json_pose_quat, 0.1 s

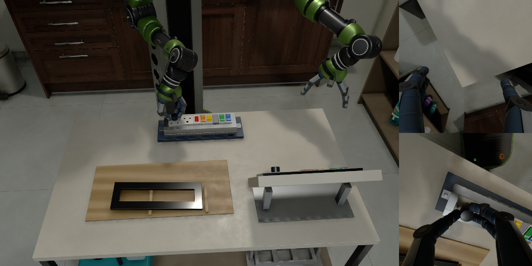R 360 -292 890, 0 6 -100, 3 100 6, 15, tips 0 -16 144, 12 14 146, -12 18 147. L 657 171 958, 0 0 -100, -86 -51 0, 126, tips 0 75 145, 12 -74 147, -12 -74 147. Base. Camera 1206 -717 1762, -59 37 -72, 55 83 -2
{"right": {"position": [0.360, -0.292, 0.890], "rotation": [0.002, -0.014, -0.999, -0.031], "gripper": 0.015, "thumb": [0.000, -0.016, 0.144], "index": [0.012, 0.014, 0.146], "middle": [-0.012, 0.018, 0.147]}, "left": {"position": [0.657, 0.171, 0.958], "rotation": [0.000, -0.869, 0.496, 0.000], "gripper": 0.126, "thumb": [0.000, 0.075, 0.145], "index": [0.012, -0.074, 0.147], "middle": [-0.012, -0.074, 0.147]}, "base": [0.000, 0.000, 0.000]}

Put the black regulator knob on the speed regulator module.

{"right": {"position": [0.360, -0.292, 0.888], "gripper": 0.000, "thumb": [0.000, 0.004, 0.135], "index": [0.012, -0.003, 0.139], "middle": [-0.012, -0.003, 0.138]}}
